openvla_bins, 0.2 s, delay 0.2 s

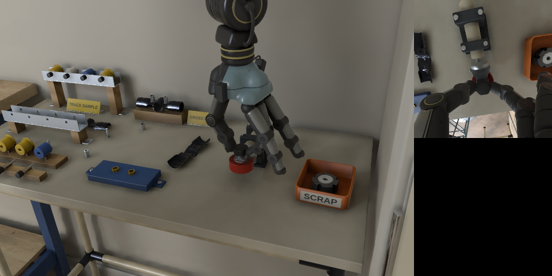R 68 14 812, 7 87 48, 82 23 -53, 24, tips 0 -25 175, 30 108 170, 0 22 178, -30 100 175. Camera 500, -6 -87 -49

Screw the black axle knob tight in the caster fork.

128 128 128 130 156 143 15 128 128 128 128 128 128 128 128 128 128 128 128
